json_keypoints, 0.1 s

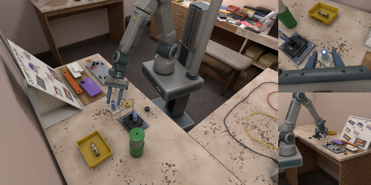R 508 235 907, 44 56 -70, 79 -62 0, 42. Camera 645 785 1532, -32 -63 -70, -90 43 3
{"arm": {"points": [455.0, 168.1, 991.1, 483.2, 254.4, 906.8, 532.1, 215.9, 906.6]}}

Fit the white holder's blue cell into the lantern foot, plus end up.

{"arm": {"points": [456.3, 171.0, 988.1, 484.6, 257.4, 903.8, 533.5, 218.9, 903.7]}}
